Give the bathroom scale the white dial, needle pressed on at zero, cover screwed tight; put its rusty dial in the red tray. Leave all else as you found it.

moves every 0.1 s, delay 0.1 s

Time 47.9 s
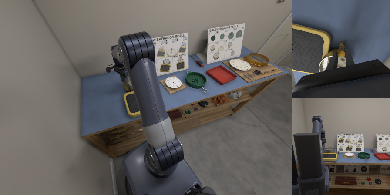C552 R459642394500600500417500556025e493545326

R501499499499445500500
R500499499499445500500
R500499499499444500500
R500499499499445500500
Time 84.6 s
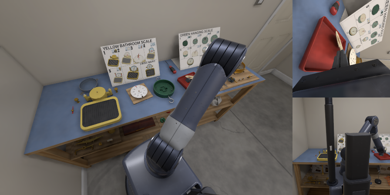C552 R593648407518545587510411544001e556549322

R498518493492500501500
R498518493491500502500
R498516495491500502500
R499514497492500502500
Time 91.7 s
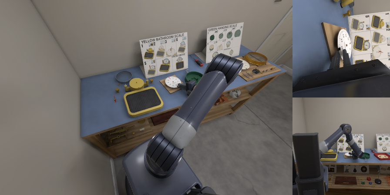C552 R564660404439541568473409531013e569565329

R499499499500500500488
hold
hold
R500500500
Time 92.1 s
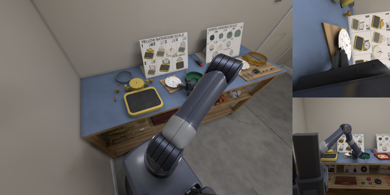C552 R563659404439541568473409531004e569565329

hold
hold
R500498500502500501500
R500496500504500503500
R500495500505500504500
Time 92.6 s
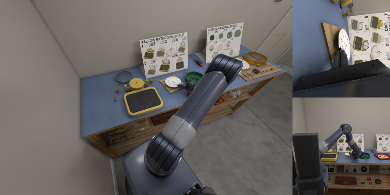C552 R564658404438537569475407527003e570566330

R500495500505500505500
R499495500505501505500
R499495500505501504500
R499493500504500504500
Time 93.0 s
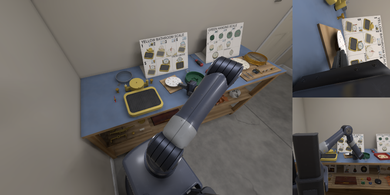C552 R563656404436526572482404519002e572569330

R500490500503500503500
R500485500502500501500
R498480499
R495475499501500501500
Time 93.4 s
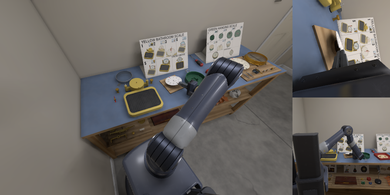C552 R563652404435521573486402516001e572568329

R490473498501501501500
R476478496502502502500
R462486494504503503500
R452490492505504504500
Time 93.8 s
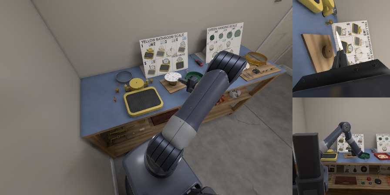C552 R556641403436518575488402514001e564558327

R448492491505505504500
R446492491505505504500
R446492491504504503500
R447493490502503501500
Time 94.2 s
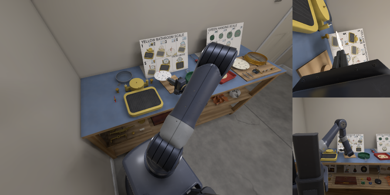C552 R536638400441510580494400508001e555553329

R446493490500502500500
R446494490497501498500
R447495490496501497500
R447495490495501496500
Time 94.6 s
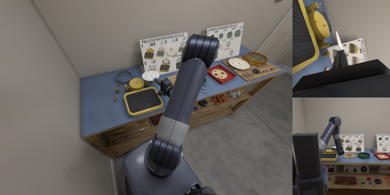C552 R510636395444512582493401510001e535546330

R450497490495501496500
R462502492496501497500
R475508495497500498500
R488512498
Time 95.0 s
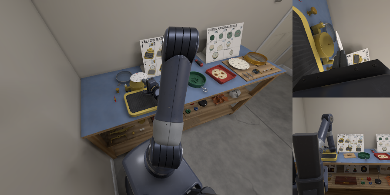C552 R491636392447520582489402517001e521542328

R496514499
R500510499
hold
hold
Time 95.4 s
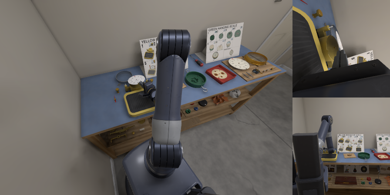C552 R489641391447521582488402517001e520545332

R500499500
R500500500
R500504499
R500508499
R500509499499499500500
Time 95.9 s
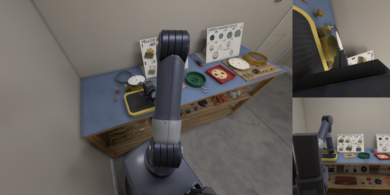C552 R489642391447521582488402517001e520546333

R500508499497499499500
R501506499497500498500
R500504499497500497500
R501504499496500497500
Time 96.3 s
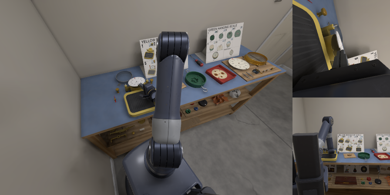C552 R489645391446525581486403520001e520547334

R501504499496500497500
R501505499495500497500
R500505499495500497500
R500504499495500497500
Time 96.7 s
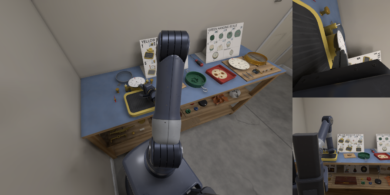C552 R489647391447531579483405526002e520545332

R500504499495500497500
R500504499496500497500
R500504499496500497500
R500504500495500497500
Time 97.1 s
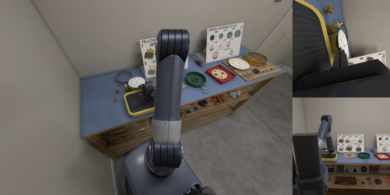C552 R489649391449537578480407531003e519544330

R501504500495500497500
R501503500495500496500
R501503499496500497500
R500502499497500498500
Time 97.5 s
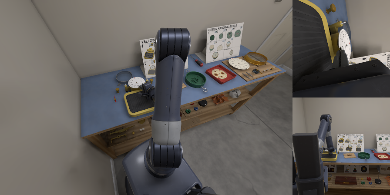C552 R489650391450543575476410536003e518542328

hold
hold
hold
R500501500499500500515
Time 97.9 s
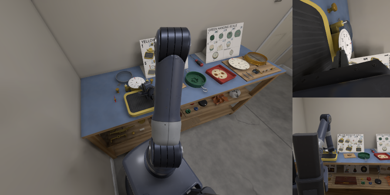C552 R489650391451545575475411537003e518542328

R500501500499500500510
hold
R500499499500500499500
R502497497
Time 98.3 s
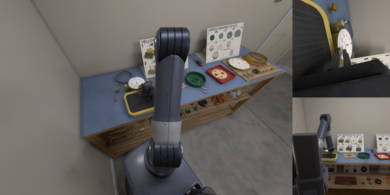C552 R489651391451545574475411538013e518542328

R504495493
R508489488
R511482484
R511479483500500500511
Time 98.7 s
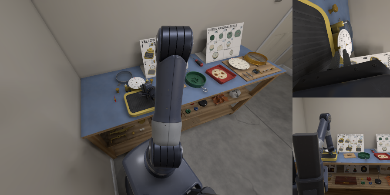C552 R491648388451546574475411538013e519539324

R509481485
R506488490
hold
hold
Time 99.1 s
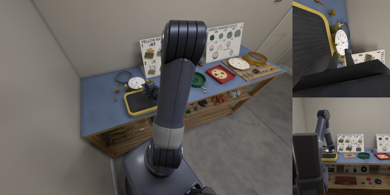C552 R495641382451546574474411538024e522533314

hold
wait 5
R501499500
hold
R501500500
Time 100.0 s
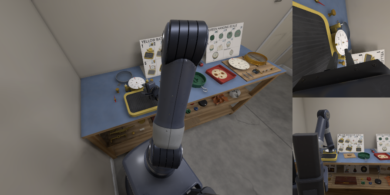C552 R495641382451546574474411538024e522533314

hold
hold
R489502500501496492504
R477505499502491482500
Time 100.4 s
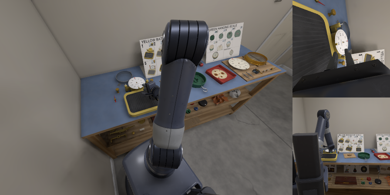C552 R495641382451546574474411538024e522533314

R464506495503486474500
R456507490504482469500
R452508488503478466500
R453508489502477465500
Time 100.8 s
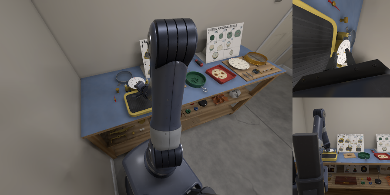C552 R480643380456559568438426525028e512531308

R452510492499475465500
R452514494496474467500
R453514494495474469500
R454513490494475471500
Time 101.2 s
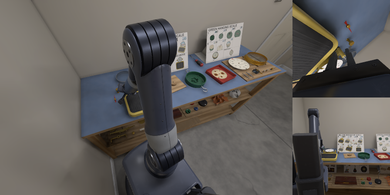C552 R456649376473581552404473492028e496532306

R463515487494480478500
R476517490496487487500
R489519494497493494500
R497518497
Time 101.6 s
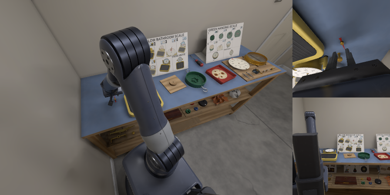C552 R442656371486591540406500467028e485538309

R501510499
hold
R501500500
R501500500
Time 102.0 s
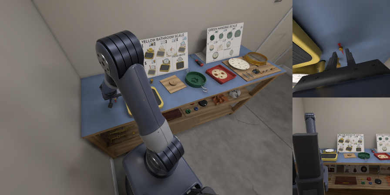C552 R441660371486591539406500466028e484539311

R501501500
R501506499
R501512499
R500513500500499500500
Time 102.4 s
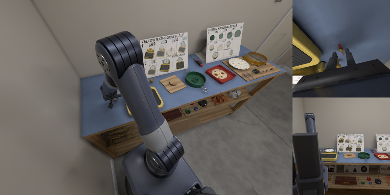C552 R441663371486591539406500466028e483540312

R500511500
R501506499
hold
hold
